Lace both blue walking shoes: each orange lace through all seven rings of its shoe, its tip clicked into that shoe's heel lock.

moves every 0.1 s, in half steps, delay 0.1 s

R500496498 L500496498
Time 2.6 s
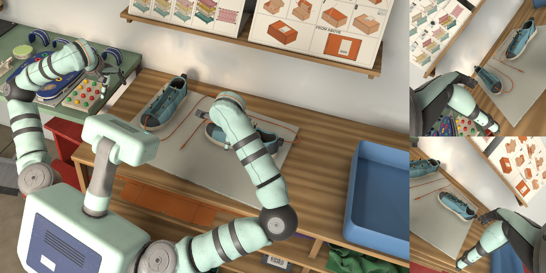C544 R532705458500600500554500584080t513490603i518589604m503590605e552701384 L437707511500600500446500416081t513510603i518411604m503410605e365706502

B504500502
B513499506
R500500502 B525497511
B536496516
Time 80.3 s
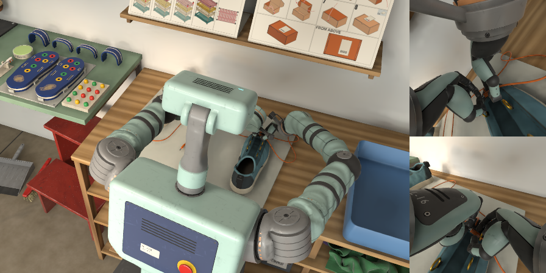C544 R566765521436576495527530592004t514527591i515551591m506537562e604705432 L562762524497599513458511410000t515468590i516457592m505462553e478712494

Rt500503500i500495500
Rt500500501i501495500
Rt500500499i500498499
Rt501502498i501498498m500500499
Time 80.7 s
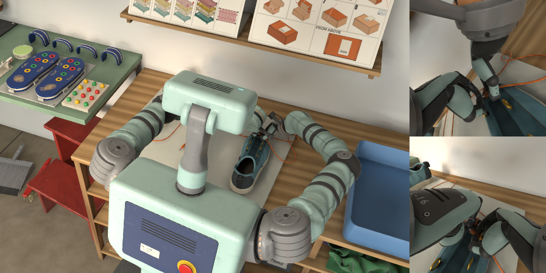C544 R566765521436576495527530592000t514529591i515547592m506537562e604705432 L562762524497599513458511410000t515468590i516457592m505462553e478712494

Rm500500498
Rt501505498i501496498m500500497
Rt500504499
Rm500500498
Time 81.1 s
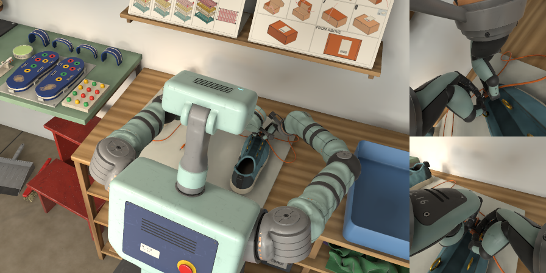C544 R566765521436576495527530592000t515531590i516546591m506537559e604705432 L562762524497599513458511410000t515468590i516457592m505462553e478712494

Rm500500498
Rt500504498i500495498
Rt500505498m500500498 Lt500494497i501505496
Ri501494497 Lt500498499i500502499
Rt501506497 Lt500501500i500499500
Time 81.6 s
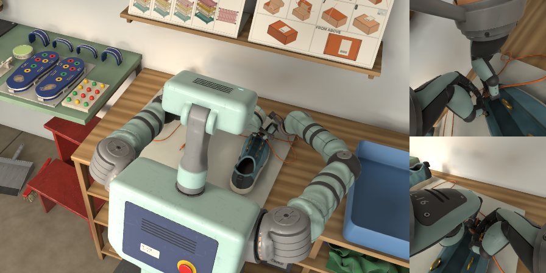C544 R566765521436576495527530592000t515531590i516546592m506537557e604705432 L562762524497599513458511410000t515468590i516457592m505462553e478712494

Rt501507497i502493496 Lt500502500
Rt501508496 Lt500503500i500498500
Ri501492495 Lt500504500i499495500m500500501
Rt501509496i500491495 Lt500506500i499492500m500501503
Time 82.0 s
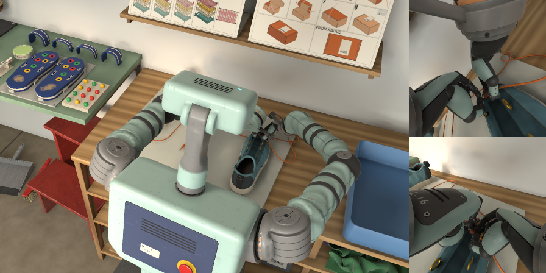C544 R566765521436576495527530592000t515531590i517546592m506537556e604705432 L562762524497599513458511410000t514470590i516456592m505462553e478712494

Lm500501506
Rt501510495i502490494 Lt500501500m500501506
Lm500500505
Rt501511494i502489493m500500499 Lm500500503
